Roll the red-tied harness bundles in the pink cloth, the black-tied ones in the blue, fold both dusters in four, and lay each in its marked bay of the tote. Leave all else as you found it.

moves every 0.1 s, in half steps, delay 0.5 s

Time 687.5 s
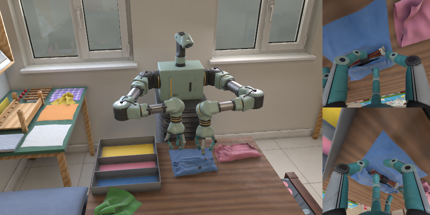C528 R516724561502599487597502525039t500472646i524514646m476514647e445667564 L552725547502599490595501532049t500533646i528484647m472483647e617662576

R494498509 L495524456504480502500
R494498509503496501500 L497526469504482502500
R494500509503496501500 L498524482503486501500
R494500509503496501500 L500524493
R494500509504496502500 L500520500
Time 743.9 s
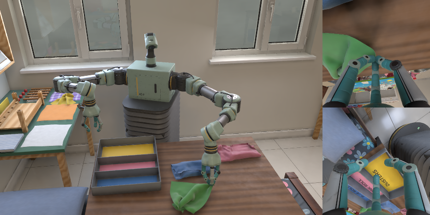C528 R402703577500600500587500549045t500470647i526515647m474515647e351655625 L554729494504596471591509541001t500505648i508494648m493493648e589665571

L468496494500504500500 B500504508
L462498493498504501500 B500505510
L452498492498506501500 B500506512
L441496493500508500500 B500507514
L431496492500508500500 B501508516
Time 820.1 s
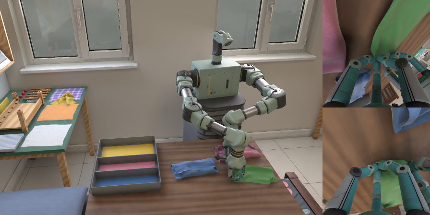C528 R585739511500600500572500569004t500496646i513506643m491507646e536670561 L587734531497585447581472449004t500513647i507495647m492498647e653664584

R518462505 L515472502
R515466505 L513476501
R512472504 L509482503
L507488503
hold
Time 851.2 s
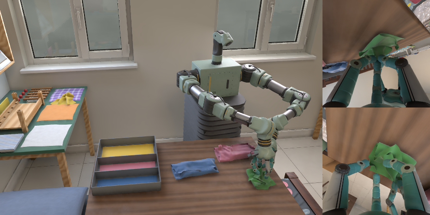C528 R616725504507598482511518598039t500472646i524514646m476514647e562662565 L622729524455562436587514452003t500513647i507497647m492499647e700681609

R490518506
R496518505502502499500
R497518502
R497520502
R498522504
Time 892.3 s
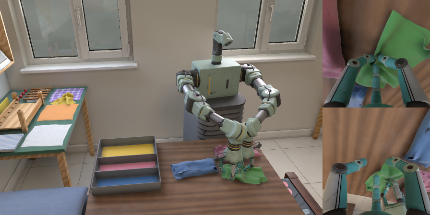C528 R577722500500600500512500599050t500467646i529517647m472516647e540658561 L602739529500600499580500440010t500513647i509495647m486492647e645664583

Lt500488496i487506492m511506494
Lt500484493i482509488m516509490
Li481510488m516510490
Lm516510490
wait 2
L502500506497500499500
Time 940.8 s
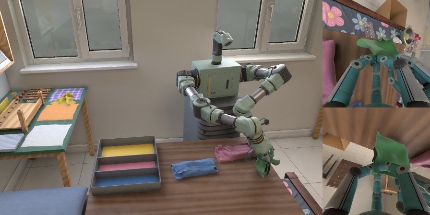C528 R626713512552585507502491600002t500493647i511506641m494507647e549665562 L625712532542579455558439446003t500510647i506496647m489495647e654632589

R451532498 L453532497
R451530498 L451530498
R448528497 L450528496
R450526499 L450526496
R456520498 L456520498
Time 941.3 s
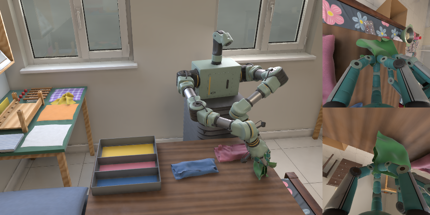C528 R621718512554584507502491600002t500493647i511506641m494507647e542671561 L620717531544578455557437446003t500510647i506496647m489495646e646637587

R464514499 L464514499
L477508501
R488502503
L497500502
hold
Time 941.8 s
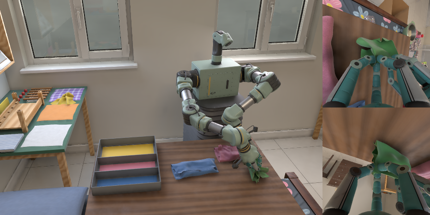C528 R611724511554584507502491600002t500493647i511506641m494507647e533675561 L610723530545578456556437446003t500510647i506496647m489495646e637643585

hold
hold
hold
R502496503
R504496502
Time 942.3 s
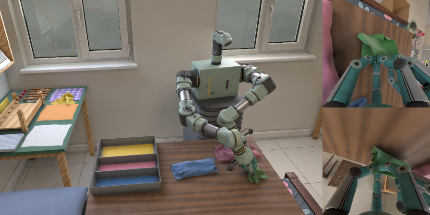C528 R607726510554584507502491600002t500493647i511506641m494507647e531675561 L606725530544578456556437446003t500510647i506496647m489495646e634645585

hold
hold
hold
hold
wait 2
R500496504
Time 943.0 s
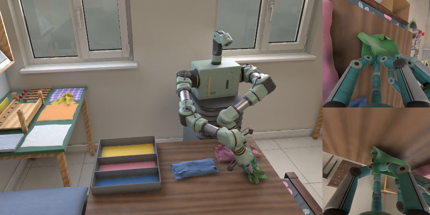C528 R608726510554584507502491600002t500493647i511506641m494507647e532675561 L606725530544578456556437446003t500510647i506496647m489495646e634645585

hold
hold
hold
hold
hold
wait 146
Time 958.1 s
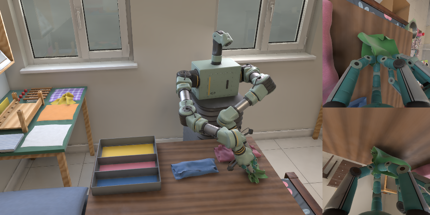C528 R608726510554584507502491600002t500493647i511506641m494507647e531675561 L606725530544578456556437446003t500510647i506496647m489495646e634644585

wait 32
R495502503 L497502502
R487506501 L488506500
R474514500 L476514499499500503500
R467520500499500503500 L466520498
R460524500 L460524497498500504500
R457526499499500506500 L457526499499500506500
R456526498500500507500 L458526498498500508500
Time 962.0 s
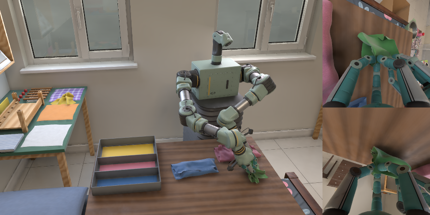C528 R607726510554584507502491600002t500493647i511506641m494507647e531676561 L606725530544578456556437446003t500510647i506496647m489495646e634645585

R456526498499500510500 L456524498499500510500
R456524498499500513500 L457524496499500513500
R458522498498500515500 L458524498497500514500
R464518499497500514500 L464520499497500514500
R472514501498500511500 L471514499498502511500
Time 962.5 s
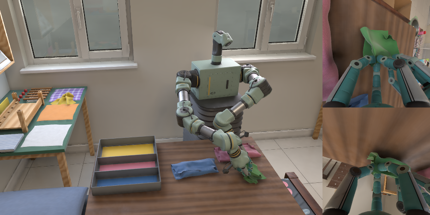C528 R600731509552585507502491600002t500493647i511506641m494507647e526678562 L598730529542579455558439447003t500510647i506496647m489495646e628650585

R482508502498500508500 L484508501498500508500
hold
L498500501499500503500
L501498502
hold
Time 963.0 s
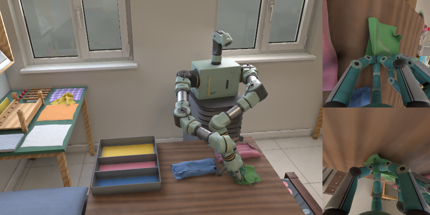C528 R591736508545589506502492600002t500493647i511506641m494507647e524678562 L590735528536581454563443448003t500510647i506496647m489495646e625656584

hold
Rt500522485i484491490m528481476 Lt500489494i486509490m513506492
Rt500507493i494497498m512490489 Lt500498497i497503495m505501496
Rt500490499i505503504m494501498 Lt500509499i510495498m494495499
Rt500484500i509506506m487505500 Lt500513500i514493500m491493501
Rt500484501i511507506m485507500 Lt500514501i515492501m489493502
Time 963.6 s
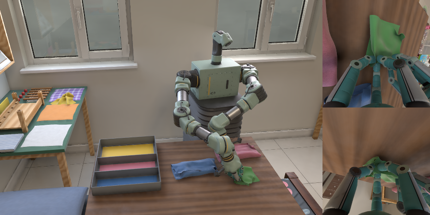C528 R590737508543590506503493600003t500493647i511506641m494507647e524677562 L589736528534582454564444447003t500510647i506496647m489495646e625657584

Rt500490501i507505503m489506501 Lt500507500i509495501m493496501
Rt500497500i503502500m495502500 Lt500502500m498499500
Rt500501500m499500501 Lt500499500
Rt500501500i499500500m501500500 Li500499501
Rm501500500 Li500500501
hold
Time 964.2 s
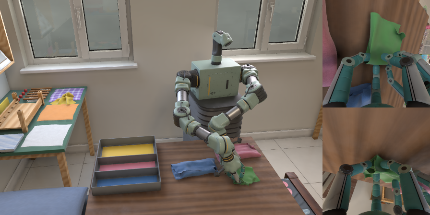C528 R590737508543590506503493600031t500476647i520512647m480512646e524677562 L589736528534582454564444447031t500524646i520489646m480488647e625657584

hold
R494482502 L494482506
R487464501 L488464510
R474438500499500503500 L481438519501500502500
R465420501 L484422527503500505500
R459412503498500511500 L502414537508498516500
R455412507497500518500 L525416543513498525500
R455418515496500524500 L554420551517496534500e627440502
R451422520497500525500 L574426557518496536500
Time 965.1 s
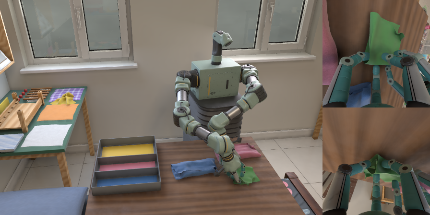C528 R589735508543590506503493600030t500477647i520512647m480512647e522675562 L588734528534582454564444447030t500523646i520489647m480489646e624654585

R448428526498500527500 L588430563519496538500
R446430530498500527500 L591434568519496538500
R442434532498500527500 L588436567519496530500
R439436534497500525500 L584438568521496522500
R433440540497500525500 L578440566523498514500
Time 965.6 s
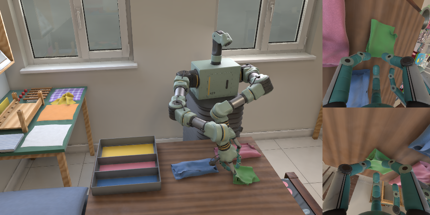C528 R580718508533594504504495600030t500477647i520512647m480512647e516663562 L591717536521590461572459445030t500523646i520489647m480489646e640641585

R430442547496500524500 L575444568524500508500
R427446554498500523500 L573446570525500505500
R427450556498500523500 L572450568524500504500
R435458554499500520500 L564456559520500501500
R447466543499500517500 L550466549517500501500
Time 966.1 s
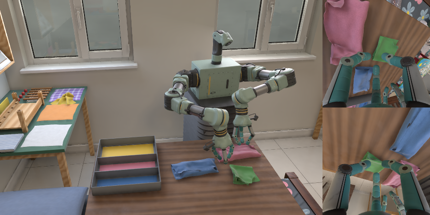C528 R569707513518598502504497600030t500477647i520512647m480512647e509651564 L606707548505596472580479443030t500523646i520489647m480489646e669635592

R466478529 L532478532
L516488518
hold
hold
hold
